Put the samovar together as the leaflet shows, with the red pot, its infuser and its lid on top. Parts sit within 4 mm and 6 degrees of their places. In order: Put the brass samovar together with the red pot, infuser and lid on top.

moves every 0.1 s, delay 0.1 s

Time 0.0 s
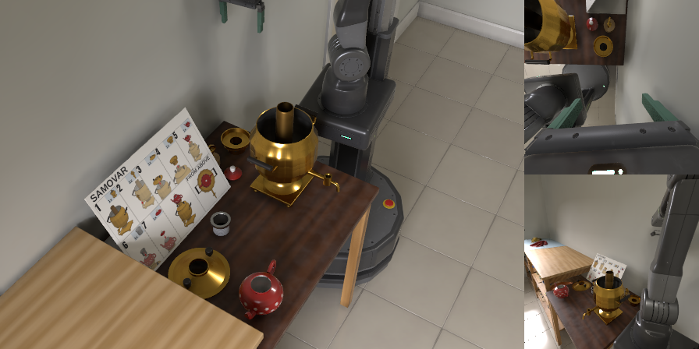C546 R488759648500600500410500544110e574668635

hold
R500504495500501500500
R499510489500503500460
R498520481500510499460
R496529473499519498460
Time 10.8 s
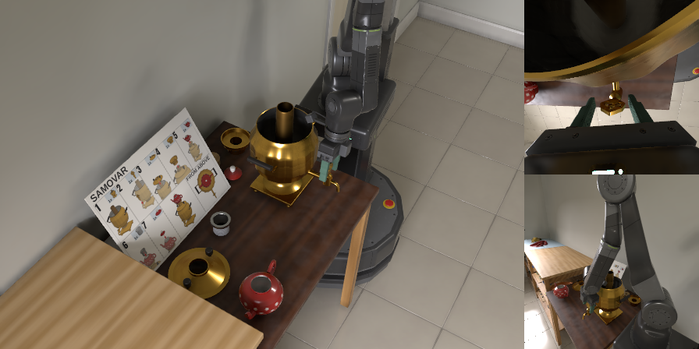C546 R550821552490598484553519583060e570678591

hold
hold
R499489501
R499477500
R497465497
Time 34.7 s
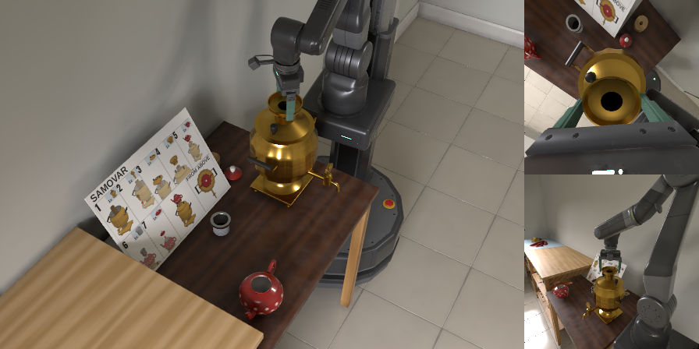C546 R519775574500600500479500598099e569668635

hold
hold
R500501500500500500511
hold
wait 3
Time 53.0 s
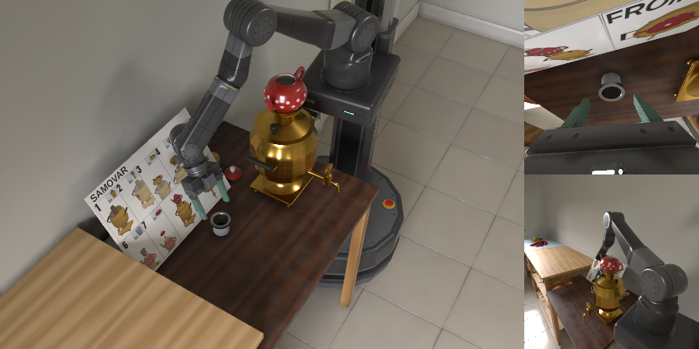C546 R469835532532590470568500574080e496703571

hold
hold
R503504499
R505510497
R506515495
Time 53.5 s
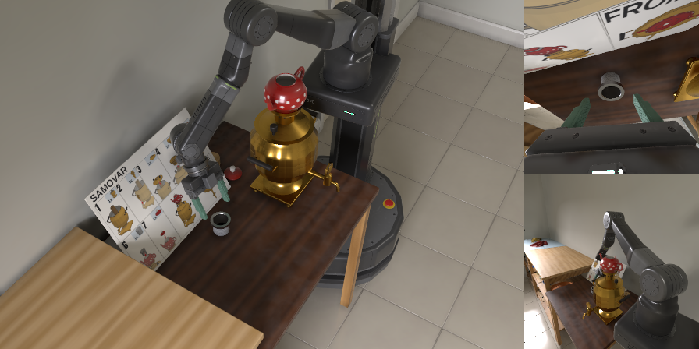C546 R470837531532590470568500574080e496705570

R507517495
R507516495
R506512496
R503506498
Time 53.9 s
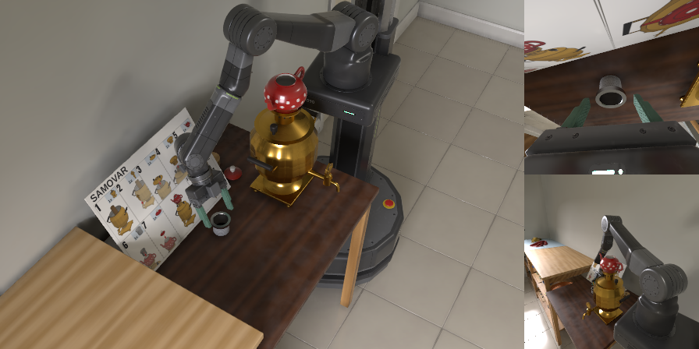C546 R473844529532590470567500574080e496710567

hold
hold
R501499501500501500465
hold
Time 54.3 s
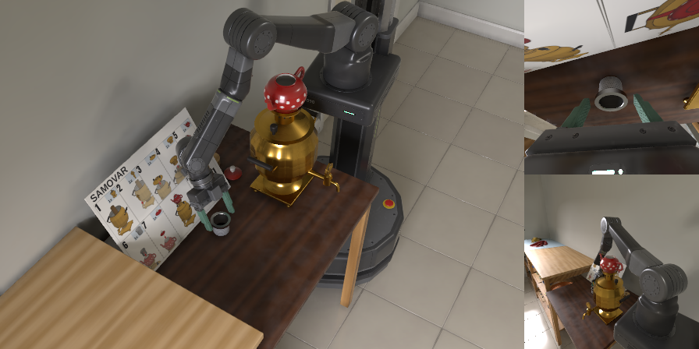C546 R473845529532590470568500573080e496710567

hold
hold
R501499500
hold
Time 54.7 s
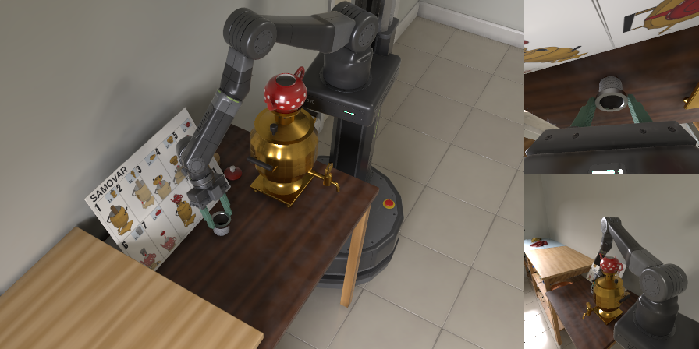C546 R473845529532590470568500573058e496710567

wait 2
R501489501
R502476501
R503462503
R505453506
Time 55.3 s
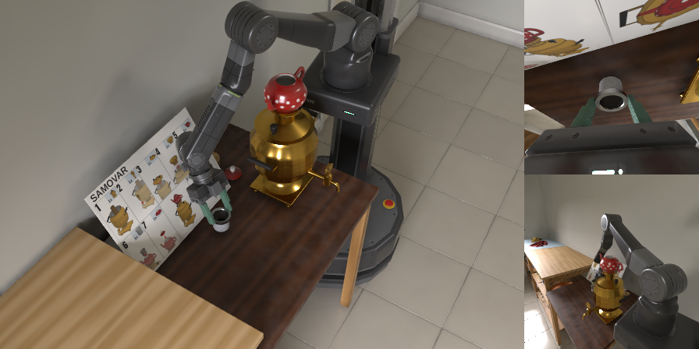C546 R474833529532590470568500573058e498703569

R506448508
R506446509
R506445509501499500500
R507445510
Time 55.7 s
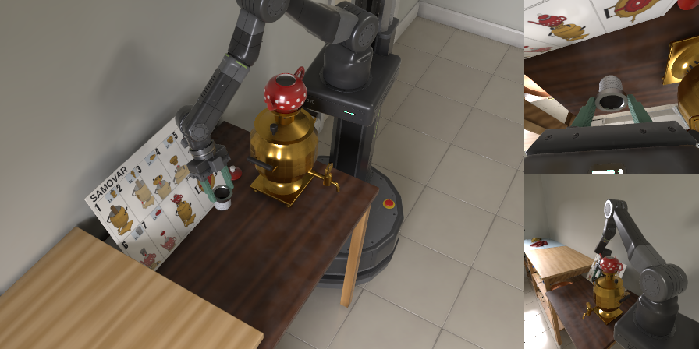C546 R475813533532590470568500573058e506685577

R507446512
R507447514
R507447515
R508447516
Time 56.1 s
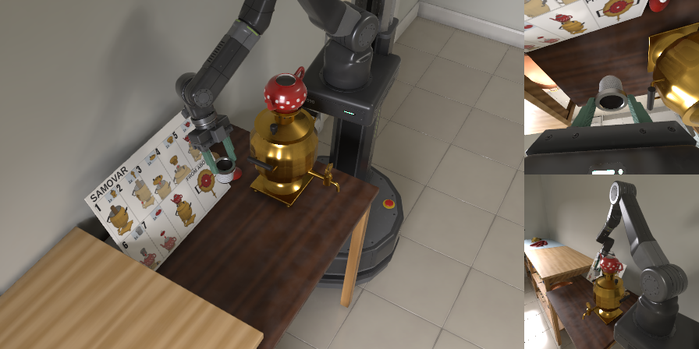C546 R478788539532590471568500574058e516670587

R509448518
R510449519
R511450521
R511451524
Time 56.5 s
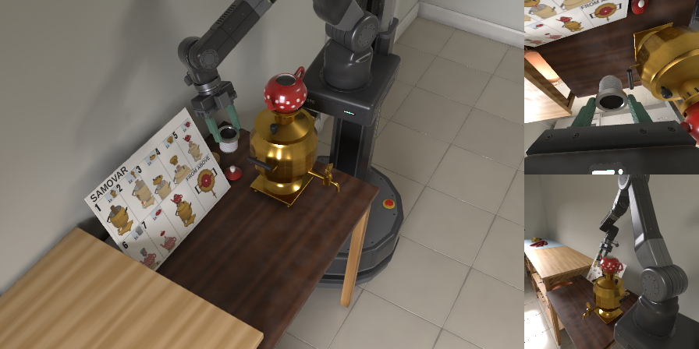C546 R482766548532590471568500574058e527657599

R513453526
R516455528
R519457529
R523459530
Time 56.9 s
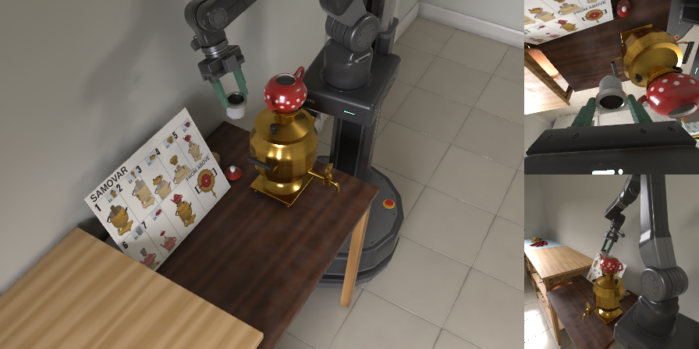C546 R488749558532590471568500574058e541649613

R530463528
R537468525
R544476521
R547484517
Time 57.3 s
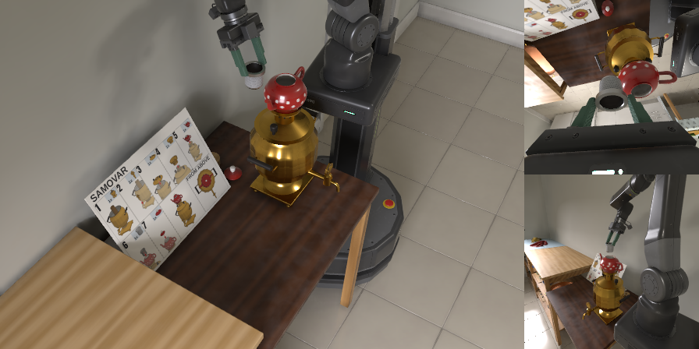C546 R503736569532590471568500574058e559643627

R543493512
R535500509
R523503506
R513503504
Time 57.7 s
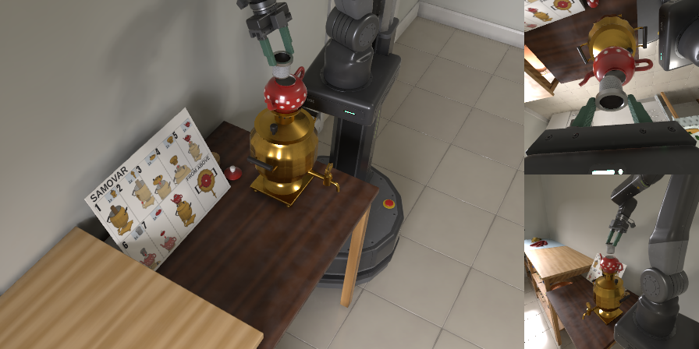C546 R518735573532590471568500574058e570642636

R505502502
hold
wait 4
R499500500
hold
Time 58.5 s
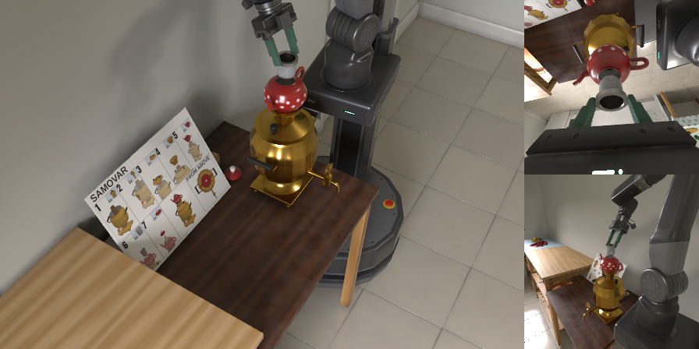C546 R519735574532590471568500574058e571642637

hold
hold
R501508499
R501516499
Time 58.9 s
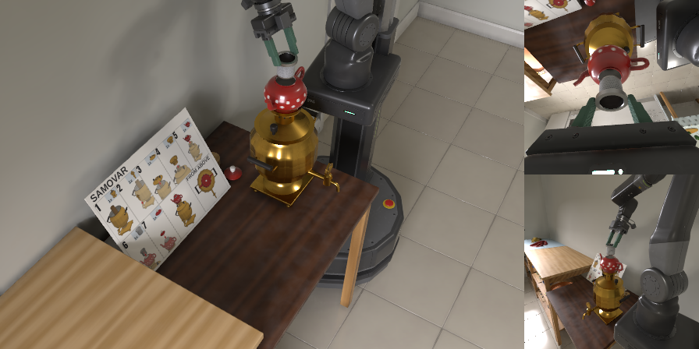C546 R519738573532590471568500574058e570642636

R501521500
R500522500
R500522500
R501521500
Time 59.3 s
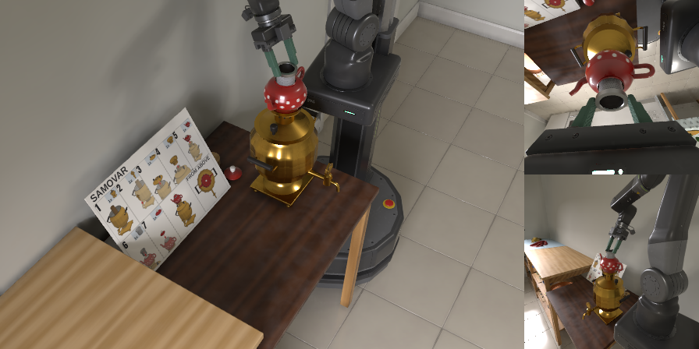C546 R519746573532590471568500574058e566642632

R501517500
R500511500
R500505500
hold
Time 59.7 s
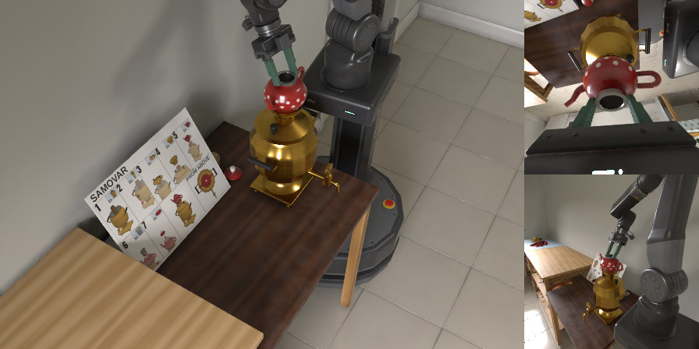C546 R519751573532590471568499574058e564642630

hold
R500501500499500501522
hold
hold
hold
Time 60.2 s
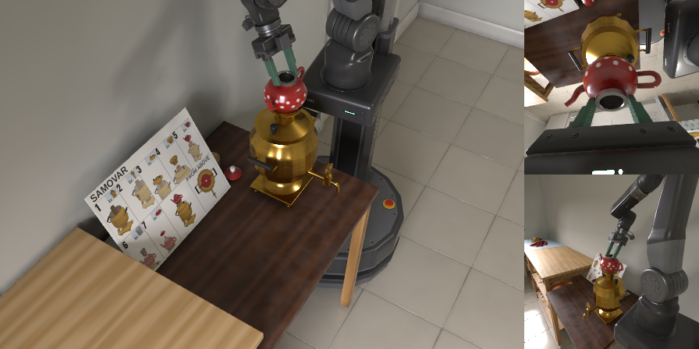C546 R519751573532590470568500574058e564642630

hold
R501500500500500500500
hold
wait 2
R500490500
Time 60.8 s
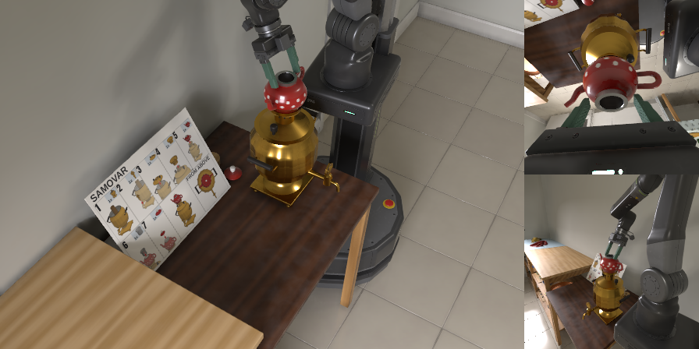C546 R519751573532590471568500574080e564642630

R499480501
R495477505
R489483511500501500500
R476497519500502500500
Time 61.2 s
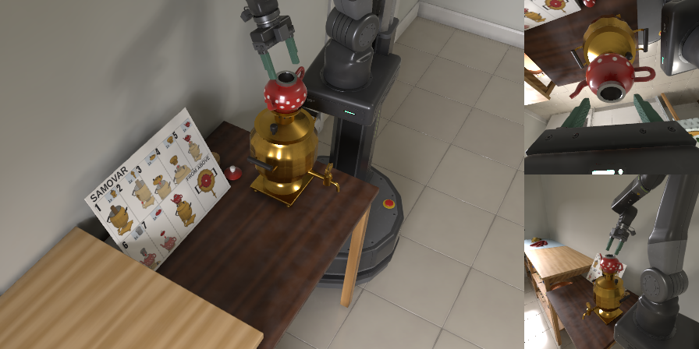C546 R517743576532590470568500573080e567642633

R466513525501504500500
R460525525501508501500
R459533522501510501460
R463540518502511501500
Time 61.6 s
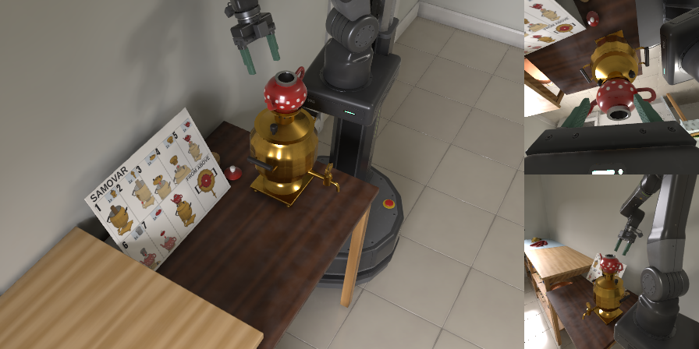C546 R499754587528590467576500564080e556643628

R467545513502512502500
R474550508502513502500
R479553505502513502500
R483555503502512502500
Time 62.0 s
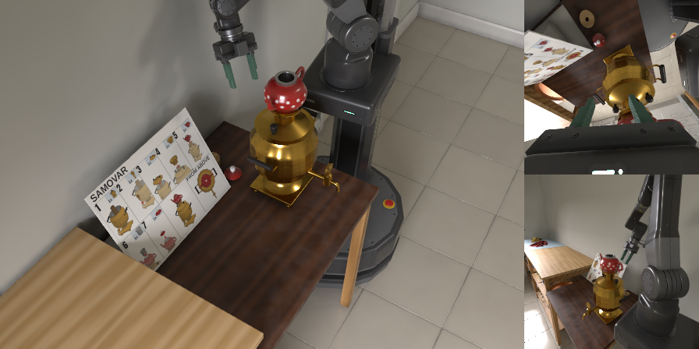C546 R488776590520592466587500549040e537648621

R486555502502512502500
R489555501502512501500
R491556500501513501500
R492556500501513501500
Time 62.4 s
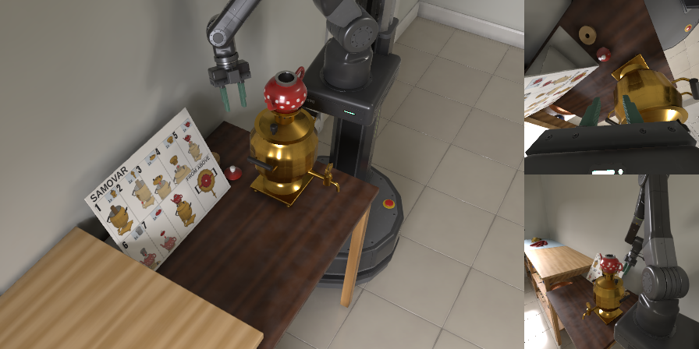C546 R482800590513593465595500533040e517659613

R493555500502512501500
R495555498502511501500
R496555498502511501500
R496553498501509501500
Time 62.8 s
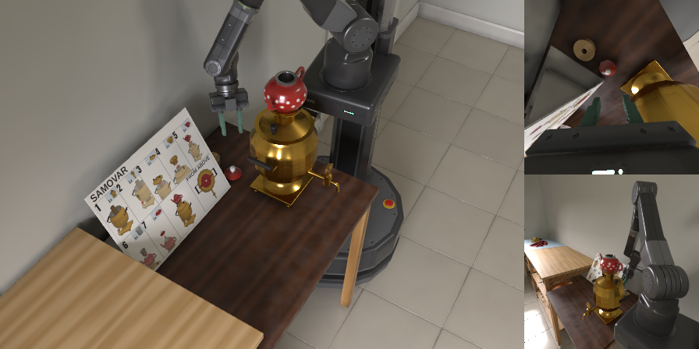C546 R480821590507594466598499518040e498675606

R497548498501507501500
R499538499
R500527499
R500513500
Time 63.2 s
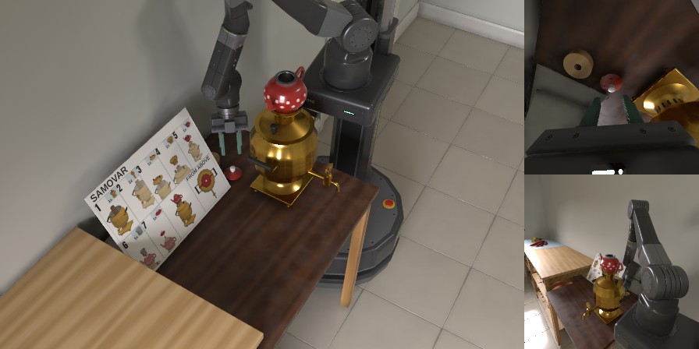C546 R479840589504594466599500512040e486690602

R501503500
hold
hold
hold
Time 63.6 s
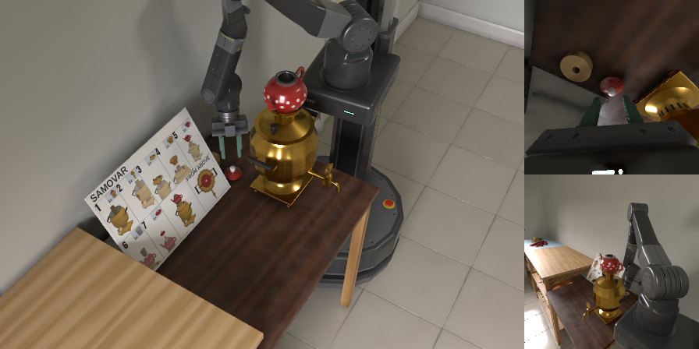C546 R479840589504594466599500512040e486691602

hold
hold
R501499501
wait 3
R502505498
R503511496
R503517494
R503519493
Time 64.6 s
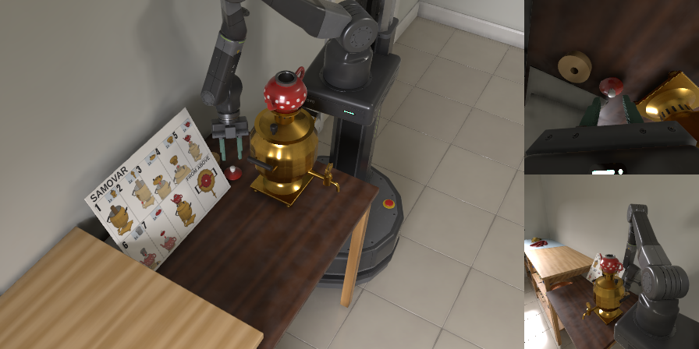C546 R479843588504594466599500512040e483695600

R502517493
R502513495
R501507497
hold
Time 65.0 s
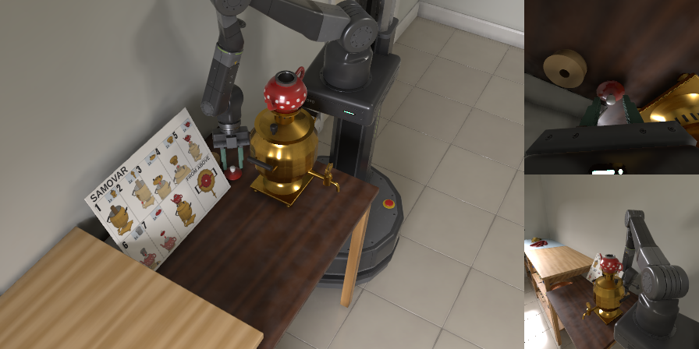C546 R480850585504594466599500512040e481700598

R501500501
R501500501499500500468
hold
hold
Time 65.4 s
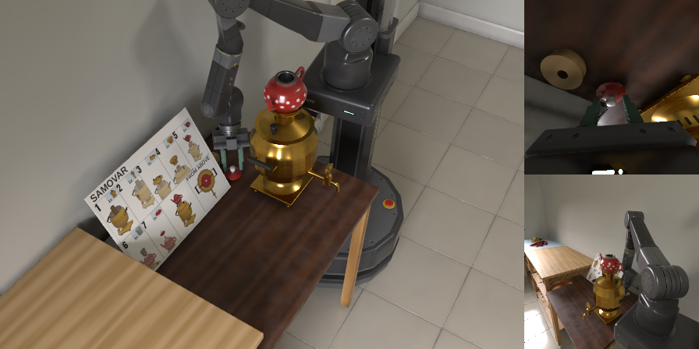C546 R480850585504594466599500512040e481701598

hold
hold
hold
hold
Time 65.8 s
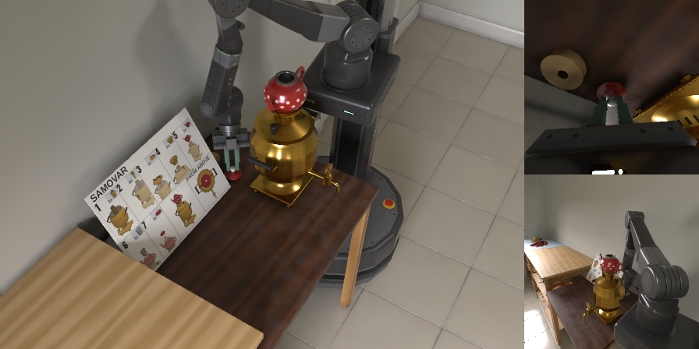C546 R480850585504594466599500512016e481701598

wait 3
R501488500
R501475501
R500461502
R499451503
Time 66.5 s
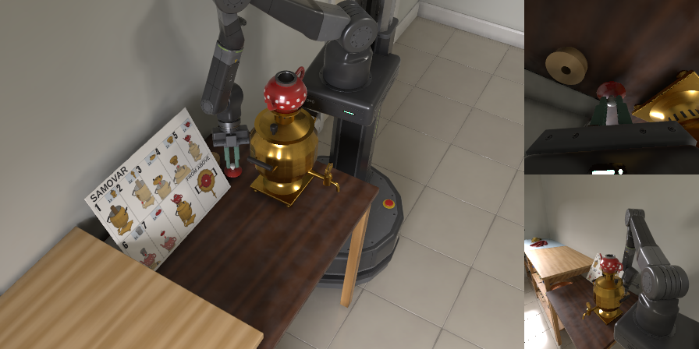C546 R480843585504594466599500512016e486692600

R499445503
R499444502
R500443502
R501443501
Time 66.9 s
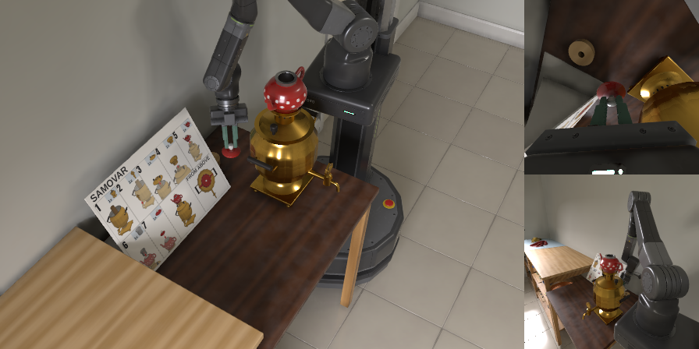C546 R479817587504594465599500512016e502671605

R503443500
R503443499
R504443499
R506444498
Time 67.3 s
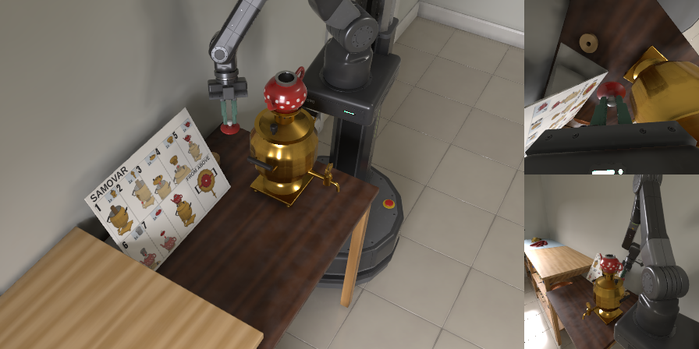C546 R480796586504594466599500512016e522656613

R508444496
R510444495
R513445493
R516446492500500500500
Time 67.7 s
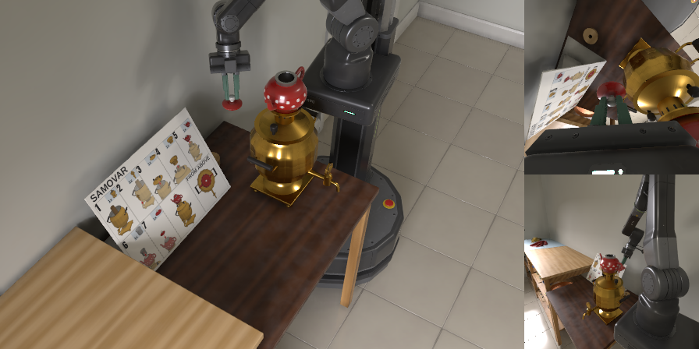C546 R484769584504594466599500512016e544646621

R520448490
R525451488
R531455487
R536459487
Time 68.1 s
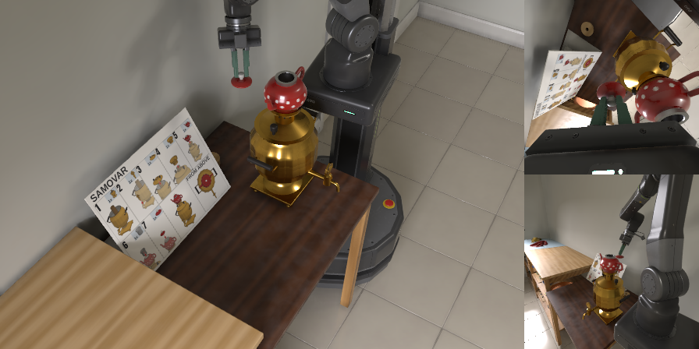C546 R492750580504594466599500512016e564642631

R542466488
R546473489
R544484491
R537495493
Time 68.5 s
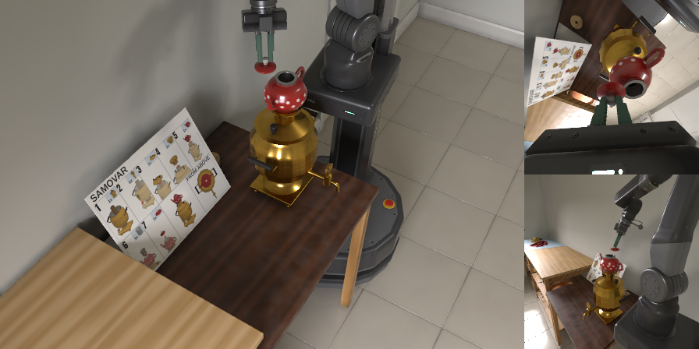C546 R512736575504594466599501512016e579643645

R524501495
R513503497
R505503498
hold
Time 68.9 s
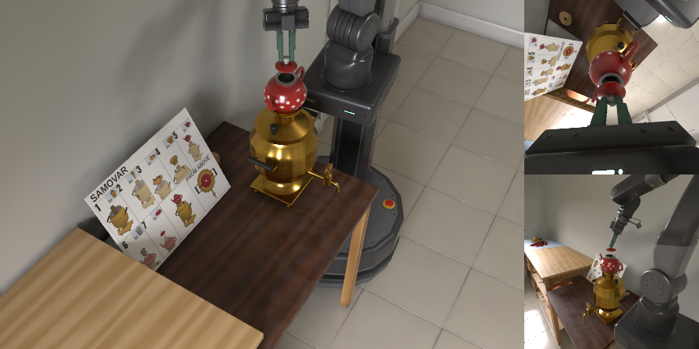C546 R519737574504594466599500512016e581644650

hold
hold
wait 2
R499500499
hold
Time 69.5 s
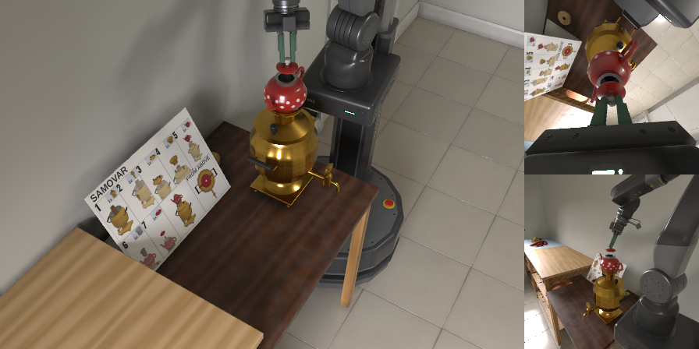C546 R519737573504594466599500512016e581644650

hold
hold
R500506500
R500512500
R500515500
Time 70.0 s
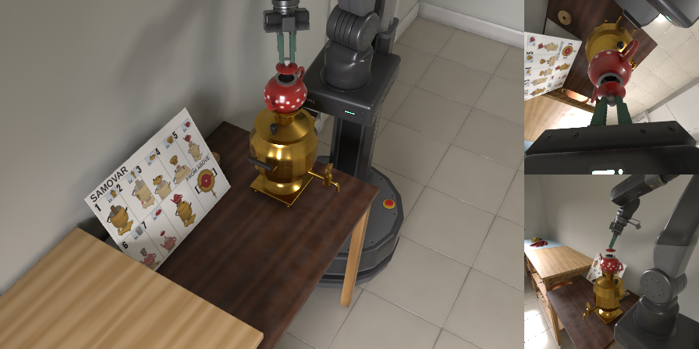C546 R519739573504594466599500512016e580644648

R500514500
R500511500
R500508500
R500505500
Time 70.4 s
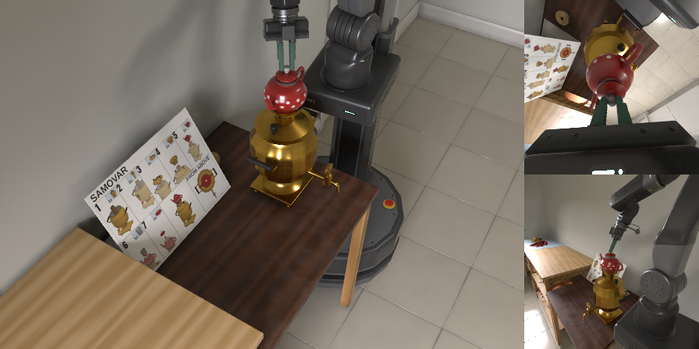C546 R519744573504594466599500512016e578643646

hold
R500501500501500500500
hold
hold
